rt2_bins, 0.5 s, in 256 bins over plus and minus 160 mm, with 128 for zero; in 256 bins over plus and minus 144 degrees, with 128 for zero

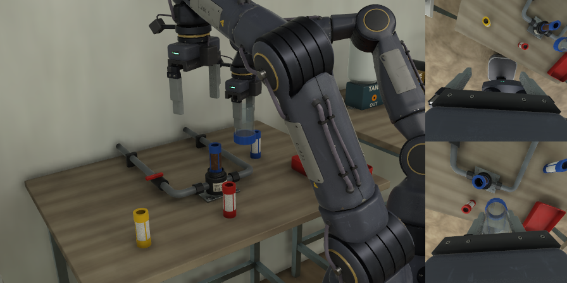R 522 -146 219, 1 0 -100, 3 -100 0, 51. L 451 138 368, 0 0 -100, 0 -100 0, 110. Base. Camera -127 861 663, 55 -74 -39, -81 -59 -4

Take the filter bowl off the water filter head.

0 91 105 66 128 128 118 159 128 128 128 128 128 128 0 128 128 128
